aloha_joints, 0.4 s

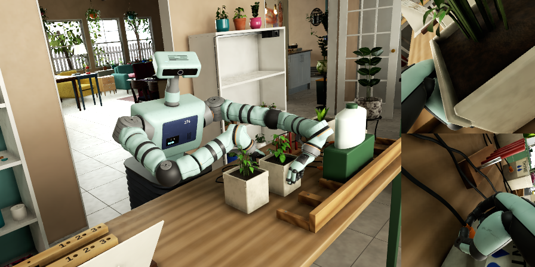R joints 83 20 -52 95 85 -85 6, 503 144 36, 32 -4 -95, -7 100 -6, 0, tips 16 31 90, 16 45 90, 6 38 53. L joints 92 40 -59 45 145 -103 -27, 643 152 39, -20 2 -98, -7 100 3, 11, tips 13 -23 91, 14 -56 92, 5 -37 62. Torso joints 139. Base. Camera 1275 -712 564, -77 57 -29, 62 78 -9
[1.614, 0.692, -1.034, 0.789, 2.537, -1.792, -0.468, 0.14, 0.013, -0.023, 0.091, 0.014, -0.056, 0.092, 0.005, -0.037, 0.062, 1.447, 0.351, -0.912, 1.658, 1.485, -1.479, 0.107, 0.00, 0.016, 0.031, 0.090, 0.016, 0.045, 0.090, 0.006, 0.038, 0.053, 0.139, 0.000, 0.000, 0.000]

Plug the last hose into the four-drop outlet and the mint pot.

[1.604, 0.703, -1.034, 0.827, 2.526, -1.775, -0.466, 0.10, 0.023, -0.025, 0.090, 0.015, -0.053, 0.091, 0.005, -0.037, 0.062, 1.451, 0.350, -0.907, 1.636, 1.486, -1.478, 0.096, 0.01, 0.016, 0.039, 0.086, 0.017, 0.037, 0.087, 0.006, 0.038, 0.053, 0.139, 0.000, 0.000, 0.000]
